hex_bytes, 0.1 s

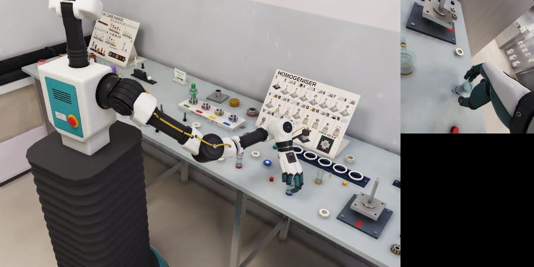R 373 966 1127, 0 100 0, 32 0 -95, 48, tips 15 15 124, 24 78 125, 6 79 125, -10 40 66, -21 39 60. Base. Camera 1017, 1 55 84, 100 -2 0

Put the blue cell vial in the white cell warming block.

8007FE8098008008007DE800800800800800800800800800800800800800800800800800800
